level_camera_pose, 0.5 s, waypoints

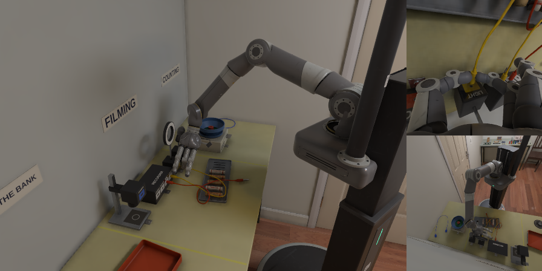R -99 809 1132, -23 88 -42, -9 -45 -89, 5, tips 0 -17 157, 30 94 176, 0 12 159, -30 95 176. Base. Camera 834, -1 49 87, 100 1 0
R475702533477588458491455411005t500500500i500500500m500500500r500500500 B500500500

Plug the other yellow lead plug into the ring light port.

R474702533477588458491455411000t500507496m500488493
